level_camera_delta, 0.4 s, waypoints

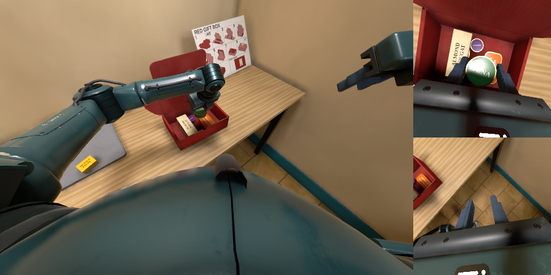R 335 185 280, 6 88 47, 100 -8 3, 33. L -33 412 446, -24 90 36, 84 1 54, 57. Base. Head 7 55. Camera 533, 0 81 58, 100 0 0

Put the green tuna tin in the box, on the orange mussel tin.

R500500500500500500500 L535500525501500499492 B500500500 E499499
